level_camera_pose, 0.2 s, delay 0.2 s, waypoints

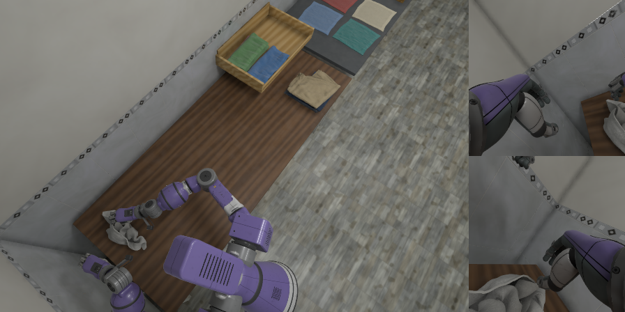R -545 1420 272, -53 85 -7, -84 -53 -11, 33, tips 15 23 124, 21 71 125, 4 71 125, -13 72 121. L -557 1270 81, -38 91 15, 85 41 -33, 44, tips 15 -17 124, 21 -76 125, 4 -76 125, -12 -77 122. Base. Camera 1583, 2 91 41, 100 -2 0
R364855318447585493416447489033t500500500i500500500m500500500r500500500 L361818270462591515585541467044t500500500i500500500m500500500r500500500 B500500500

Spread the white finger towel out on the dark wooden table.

R358863316446584493417446489034 L361818270462591515585541467045t500501500i500499500m500499500
